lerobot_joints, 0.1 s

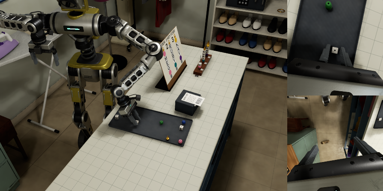R joints 118 29 -94 110 -64 90 -100, 356 -69 332, 0 0 -100, 0 100 0, 110. L joints 67 62 -98 101 -131 81 130, 411 407 26, 9 46 -88, 98 -20 0, 30. Torso joints 472. Base. Camera 1460 680 1113, -75 -16 -64, -18 98 -4
{"right_j1.pos": 117.7, "right_j2.pos": 29.2, "right_j3.pos": -94.5, "right_j4.pos": 110.2, "right_j5.pos": -64.2, "right_j6.pos": 90.4, "right_j7.pos": -99.8, "right_grip.pos": 100, "left_j1.pos": 66.8, "left_j2.pos": 61.8, "left_j3.pos": -98.5, "left_j4.pos": 101.0, "left_j5.pos": -131.4, "left_j6.pos": 81.2, "left_j7.pos": 130.1, "left_grip.pos": 28, "t1.pos": 472.2, "forward.pos": 0.0, "left.pos": 0.0, "turn_left.pos": 0.0}

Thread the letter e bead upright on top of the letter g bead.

{"right_j1.pos": 117.7, "right_j2.pos": 29.2, "right_j3.pos": -94.5, "right_j4.pos": 110.2, "right_j5.pos": -64.2, "right_j6.pos": 90.4, "right_j7.pos": -99.8, "right_grip.pos": 100, "left_j1.pos": 66.1, "left_j2.pos": 61.5, "left_j3.pos": -98.6, "left_j4.pos": 100.5, "left_j5.pos": -131.9, "left_j6.pos": 80.5, "left_j7.pos": 130.4, "left_grip.pos": 28, "t1.pos": 472.3, "forward.pos": 0.0, "left.pos": 0.0, "turn_left.pos": 0.0}
